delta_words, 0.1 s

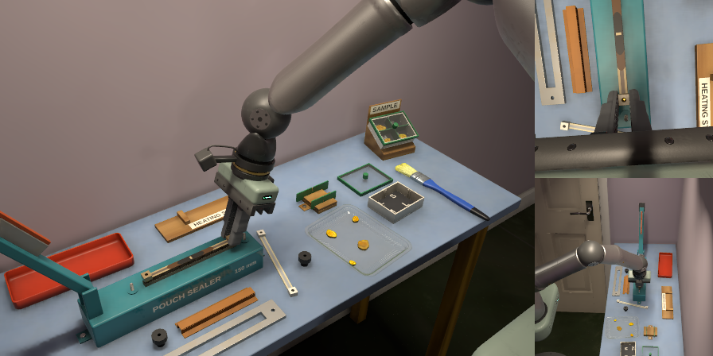R -54 609 683, -25 95 -18, -57 0 82, 13. Camera 685, 1 58 81, 100 -1 0

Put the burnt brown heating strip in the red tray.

R left 12 up 18 away 1 tipaway 0 close 6
